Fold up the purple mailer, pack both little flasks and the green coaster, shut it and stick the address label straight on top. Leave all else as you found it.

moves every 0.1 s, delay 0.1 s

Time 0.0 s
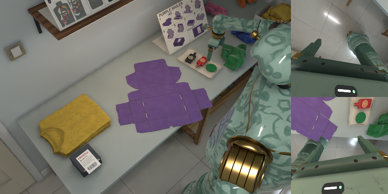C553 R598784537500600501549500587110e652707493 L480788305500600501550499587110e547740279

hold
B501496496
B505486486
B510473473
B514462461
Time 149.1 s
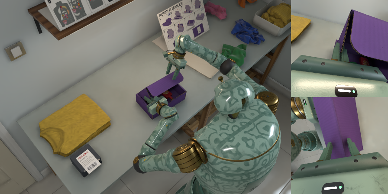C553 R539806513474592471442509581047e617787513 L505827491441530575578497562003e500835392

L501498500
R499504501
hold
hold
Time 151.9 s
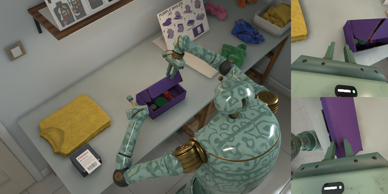C553 R538808514474592471442509581027e615788512 L492823465492576564596489524029e479812366

R501504499504500501500
R502507496511499502500
R504510494516498502500
R503511494518498503500
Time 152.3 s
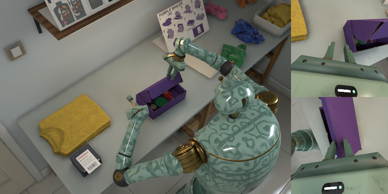C553 R539809513473594481441499581026e617789513 L492823465492576564596489525029e479811366

R503512495516499503500
R504511494513500502500
R504510494511501502500
R504510494510501502500e505513498
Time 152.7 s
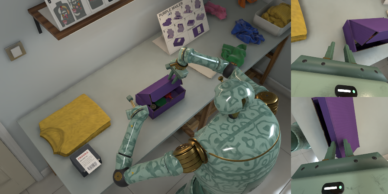C553 R540813510470595500441481578026e621794513 L492823465492576564596489525029e479812366

R504511494509501502500
R503511495509501502500
R503511495510501502500
R503511495510501502500
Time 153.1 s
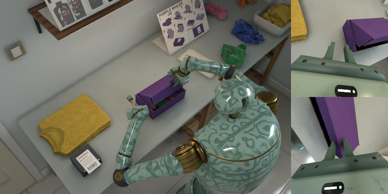C553 R542817508467593517443466575026e623799513 L492823465492576564596489525029e479812366

R504513496511502502500
R505517496514503503500
R507519497516503504500
R507518498515504504500
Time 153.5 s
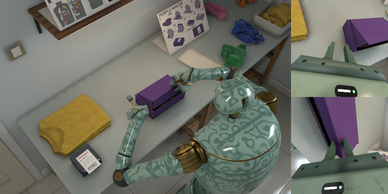C553 R544823506464586536448450569026e625803512 L492823465492576564596489525029e479811366

R506513499511503503500
hold
R501502501502501500500
hold
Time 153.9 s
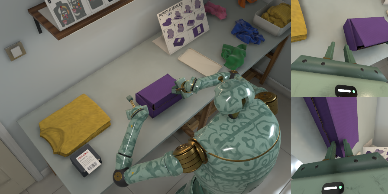C553 R546828505462579548452439563025e628808510 L492823465492576564596489525029e479812366

R500500501500500500500
hold
hold
R500500500
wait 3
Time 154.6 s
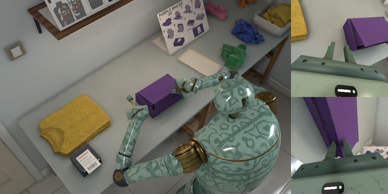C553 R546828505462579548452439563024e628808510 L492823465492576564596489525029e479812366

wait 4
R504499503495499496497
R507498505490498491500
R506501504487498489500
R504505500486499489500
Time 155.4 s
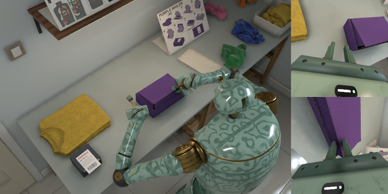C553 R548827507468586539446449567021e628806511 L492823465492576564596489525029e479812366

R503508498486500488500
R503508498486500488500
R502509498486500488500
R502510498485500489500
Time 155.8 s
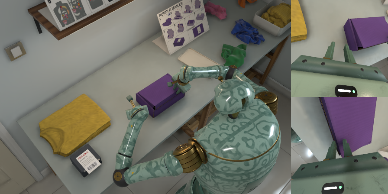C553 R549831506484597520439475575021e625800513 L492823465492576564596489525029e479812366

R501510498486500489500
R501511498487500489500
R501511499488500490500e487500495
R501510500491500493500
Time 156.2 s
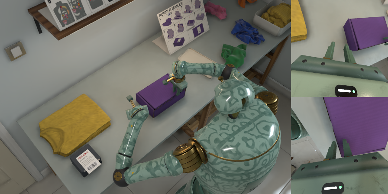C553 R549835505501600498437502578021e619797512 L492823465492576564596489525029e479812366

R500506500495501496500
R500499500
R500483500
R501466500
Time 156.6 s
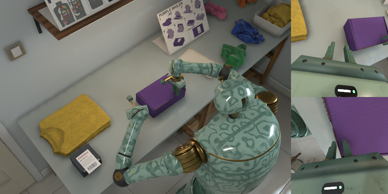C553 R549836505507599491438511578021e616797511 L492823465492576564596489525029e479812366

R501457500
R500459500
R500475500
hold
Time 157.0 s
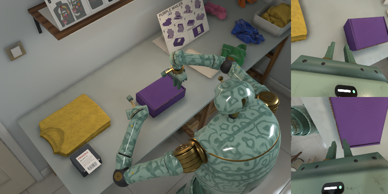C553 R549819505506600492438510578021e616784513 L492823465492576564596489525029e479812366

R501499500
hold
B499500501
B494501511
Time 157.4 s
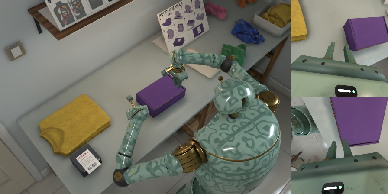C553 R549819505506599492438510578021e616782513 L492823465492576564596489525029e479812366

B485502528
B477502541
B476502543
R501499499 B481502535
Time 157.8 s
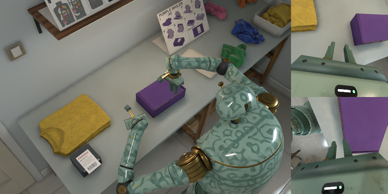C553 R542819493507599492431510572021e610782508 L489823447487576563594489533029e483812352

B490501518
hold
hold
hold
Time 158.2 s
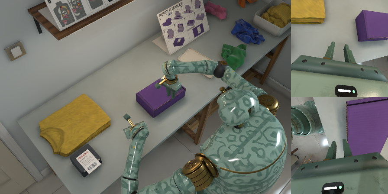C553 R539819487507599493428510568021e604782504 L488823439484576563592489538029e489812339

hold
R502496510501513500511 L487497481496507511505
R504493522501527501500 L472495462492513522500
R506491525501532501500 L468494454490516526500
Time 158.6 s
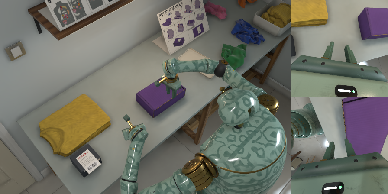C553 R540818490506600493438510577032e605781504 L484822433479576561595501531034e488810336

R506492523501531501500 L469495456490515526500
R504494519500525501500 L474497466492512521500e510468459
R503495515500518501500 L481499475494509516500
R503496513501516501500 L483500478495508513500
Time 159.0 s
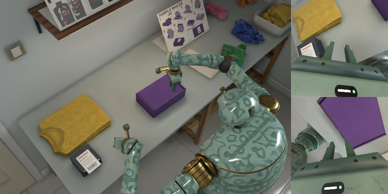C553 R542815499501600491474509596032e611776508 L472821416465574557593536510034e492795315

R503495513501516501500e506498503 L483499478495508514500e507419479
R504494517501521501500e507497503 L479500473494511518500e513400488
R505493522501527501500 L474501464492514522500
R505492524501530501500 L469503457491515525500
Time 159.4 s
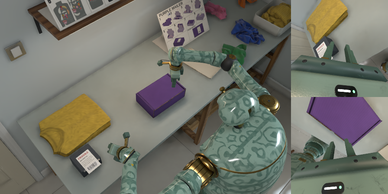C553 R543813506498600493504507600032e615775509 L463821406456569557581558492034e495764307

R505491525501531501500 L468506455490515526500
R505491525501531501500 L468508455490515526500
R505492526501532501500 L469510457490515526500
R506492526501531501500 L481508472493510517500
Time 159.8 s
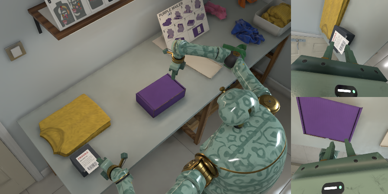C553 R545810516494600495543507590032e619770511 L450823389446560559553579470034e505752300

R505492525501530501500 L494505489497504506500
R504494518501521501500 L499501498
R502497507
hold
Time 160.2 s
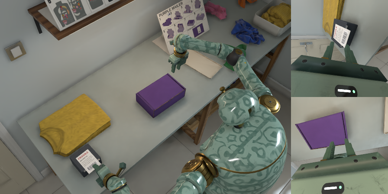C553 R547807526491600499577507564032e621766511 L445826382443555561538584460034e508755296

R500500499500500500500
hold
hold
hold
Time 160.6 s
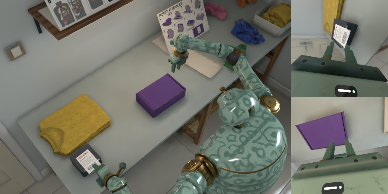C553 R547807526491600499577507564032e621766511 L445826382443555561538584460034e508755297

L499510501504500504500
L497521504508499508500
R500499499 L496524507509499508500
L496522509508500508500
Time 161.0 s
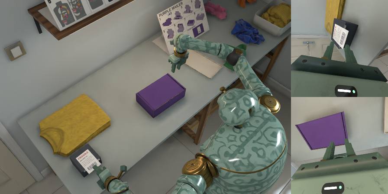C553 R547807526491600499577507564032e621766511 L444832383438546564532589467034e508764294

L494517511507500507500
L491512513505500505500
L490506512
L492502509
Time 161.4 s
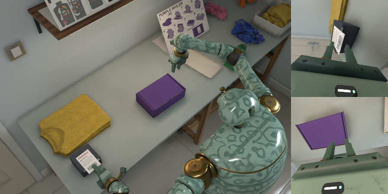C553 R547806526491600499577507564032e621766511 L441838388435535568524594475034e502775298

L496500505500500500500
L499499501
hold
hold
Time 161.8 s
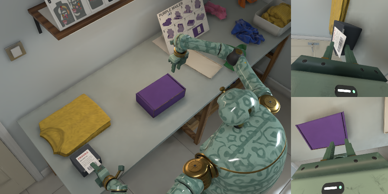C553 R547806526491600499577507564032e621766511 L439838390435534568524594475034e500776300

L501500500500500500465
hold
hold
hold
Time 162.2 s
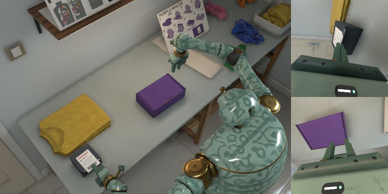C553 R547806526491600499577507564032e621766511 L439838390435534568523594476000e500776300

L501502499
L501499499
L501494498
L501483498500500501500
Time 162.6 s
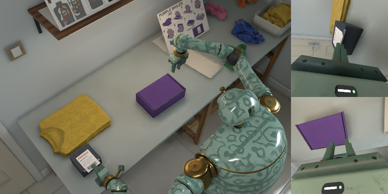C553 R547807526491600499577507564032e621766511 L439837390435534568524594476000e500776300

L501474498502500502500
L501470499502500502500
L500470501502500502500
L500470500502500502500
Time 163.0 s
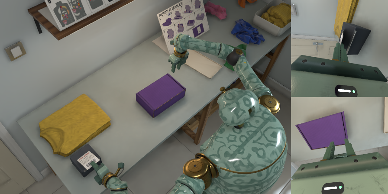C553 R547806526491600499577507564032e621766511 L439826390434531568521595478000e504773297

L500472500502500502500
L501482500
L500493500501500501500
hold
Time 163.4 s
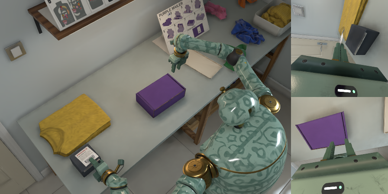C553 R547806526491600499577507564032e621766511 L439817390433528569520596480000e507770294

hold
L515500517501501500500
L529499535501501501500
L535499543
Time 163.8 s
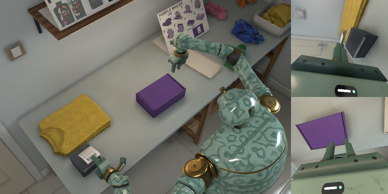C553 R547806526491600500577507564032e621766511 L443817395434527570519596481000e506771295

L535500543501501501500
L534500541
L535499541501501501500
L535499542
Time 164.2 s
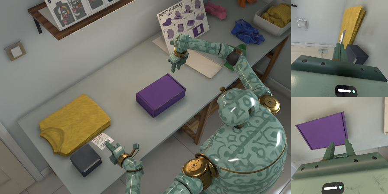C553 R547806526491600500577507564032e621766511 L458817413434525571517597481000e496777305

L534499542501500501500e475523543
L534499542502500501500e476521549
L535499542502501501500e481524553
L535499541e486526554
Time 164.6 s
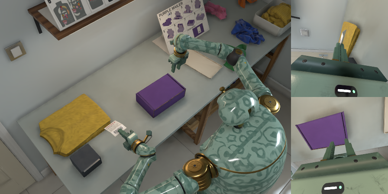C553 R547807526491600500577507564032e621766511 L471817429434524572516597483000e486787323

L535499541501501501500e492527557
L534499542e497526558
L534499542501500501500e503525560
L534500541501500501500e508524557
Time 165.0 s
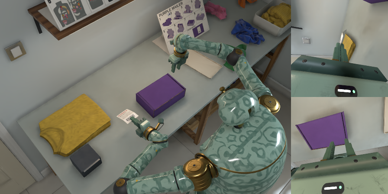C553 R547806526491600500577507564032e621766511 L486817448435522573515598484000e482798348

L535499541501501501500e513522555
L535499541501501501500e517519554
L534499541501501501500e521516551
L535499541e524513549
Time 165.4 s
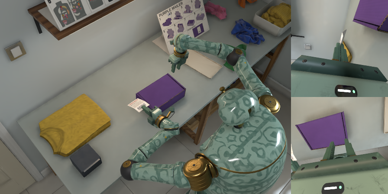C553 R547807526491600500577507564032e621766511 L503817468435520574513598485000e487808372

L535499540501501501500e527509547
L535499541502501501500e529506544
L535499541e530503542
L534499541501501500500e531499540
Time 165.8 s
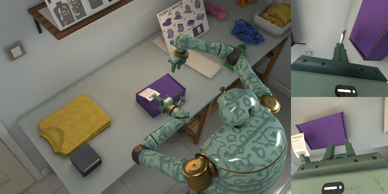C553 R547806526491600500577507564032e621766511 L518817486435518574511598486000e499812394

L534500541501502501500e533496538
L535499541e535492535
L532499537501501501500e534490531
L520499523
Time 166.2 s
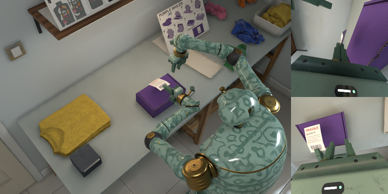C553 R547806526491600499577507564032e621766511 L533816505436516575510599487000e514811411

hold
hold
hold
L500500500500501500500
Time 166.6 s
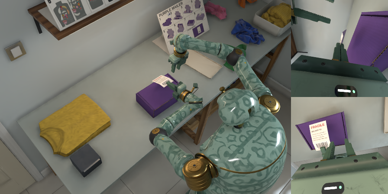C553 R547807526491600499577507564032e621766511 L536816508436516575510599488000e520809416

hold
R494504499501500500500 L500505499
R483513497503500500500 L501514498
R475519496504500500500 L502520497
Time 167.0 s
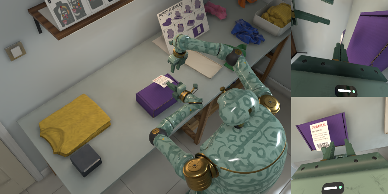C553 R545808526491600500577507564032e620767511 L536818508437516576510599488000e519809415

R471521496504499500500 L501521498
R472521496504499500500 L501519498
R472520496504500501500 L502518497
R473521496504500501500 L503516496
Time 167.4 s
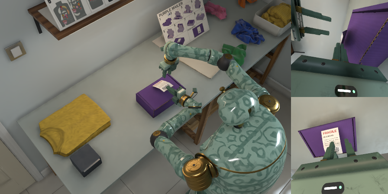C553 R533817524492600505576503565032e609771506 L536827508437516576510599488000e521813414

R475523497504500501500 L503514496
R481526497504500501500 L503512497e503503500
R489528498 L503509498e502502500
R496525499 L502505498e501502500
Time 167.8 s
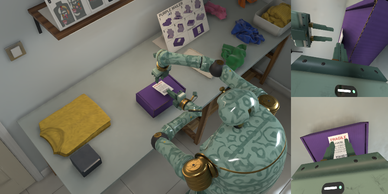C553 R524828523491599510576500565032e599777500 L537833506437516576510599488000e522816413

R500520500
R500513500
R500510500
R500506499
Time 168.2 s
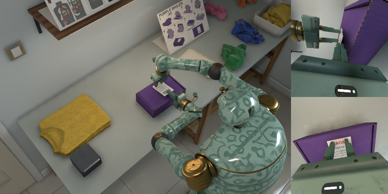C553 R523836523491599511576500565032e598781500 L538834506437516576510599488000e522816413

hold
hold
L501500500500500500513
hold
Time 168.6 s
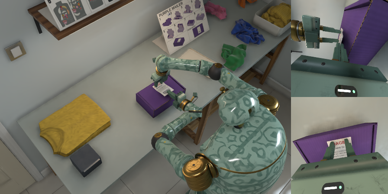C553 R523836523491599511576500565032e598782500 L538834506437516576510599488000e522816413

hold
L500499500
L502498498
L505497494
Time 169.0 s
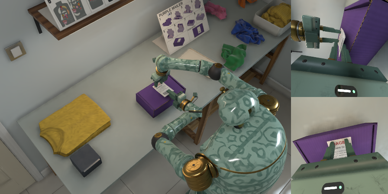C553 R523836523491599511576500565032e598782500 L538834506437516576510599488013e522816413

L509496489
L511496486
R501501499 L506495482500499498500
R502495498 L493492478500500495500
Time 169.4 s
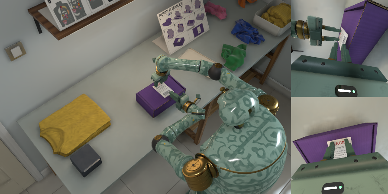C553 R523836523491599511576500565032e598782500 L542833501437516576510599488013e523819411

R506491492 L481490476499501492500e474501480
R512490485 L475489475499501491500e469497478
R514497484 L472489475499501490500e468496475
R509506490 L470491476499500490500e470495472
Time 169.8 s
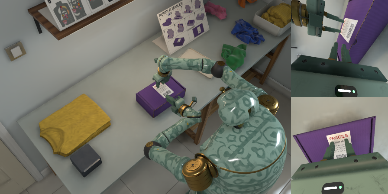C553 R526834519491599511576500565032e602780502 L534829490441525577522597486013e513820403

R504511496 L470491476499500490500e471493471
R502510499 L470490476499501490500
R501502499 L471490476499501490500
R502494498 L471491476499501490500
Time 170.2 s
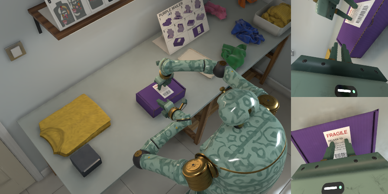C553 R528837517490599511576500565032e605782504 L521824480446535577536592484013e500817390

R506490492 L471491476499501490500e474484465
R512490485 L472490475499501490500e476480464
R514497484 L479491481499501492500
R509506490 L490496491
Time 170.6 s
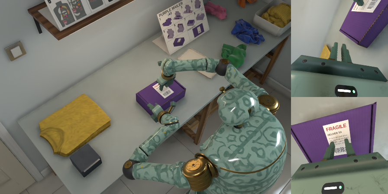C553 R531833513490599511576500565032e608780506 L509821469453543577549585482013e489811375

R504512497
R501511499 L499500501500499500500
R501502499 L500499500
R502494497
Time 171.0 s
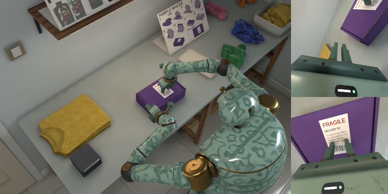C553 R533837512491599511576500565032e610782507 L507820469454545577551584482013e487809371

R506489493
R512489486
R514497485
R509506490
